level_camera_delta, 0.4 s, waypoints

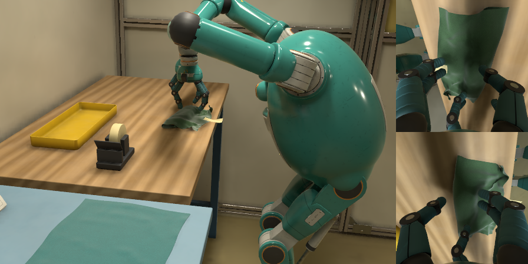R -31 443 1517, 0 100 -1, 95 0 -32, 58, tips 0 -38 145, 12 37 146, -12 38 147. L -12 445 1423, 6 100 -1, -96 6 28, 60, tips 0 40 145, 12 -38 146, -12 -38 147. Base. Camera 1364, 1 36 93, 100 -3 0

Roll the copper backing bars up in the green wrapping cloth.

R496532490500501500502t500499500i500501500m500501500 L446520491502508507501t500500500i500500500m500500500 B500500500
